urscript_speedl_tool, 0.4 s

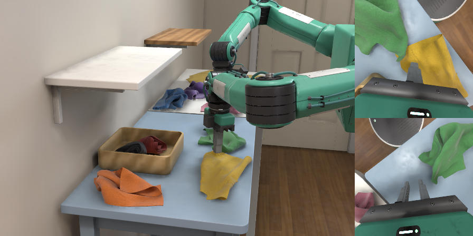R 179 443 1497, 8 100 -5, -56 1 -83, 25. L 129 490 1216, 0 100 0, 40 0 -92, 0. Base. Camera 1328, 0 31 95, 100 -1 0

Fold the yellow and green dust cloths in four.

speedl(in_tool([0.072, 0.118, 0.006, -0.14, 0.16, 0.58]), a=5) # right
rq_move(172) # right
speedl(in_tool([-0.010, 0.010, -0.003, 0.00, 0.00, -0.73]), a=5) # left
rq_move(255) # left
set_base([0.000, 0.000, 0.000])
